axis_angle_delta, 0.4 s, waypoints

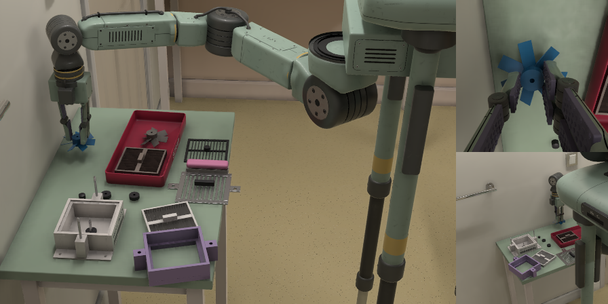R 809 -136 800, 1 0 -100, -100 -1 -1, 24. Base. Camera 328 1284 1690, 8 -84 -54, -100 -9 0

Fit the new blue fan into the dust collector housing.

position: -3.1 9.0 4.9; rotation: -0.02 0.85 0.53 0.1; gripper: 1.7
base: 0.0 0.0 0.0
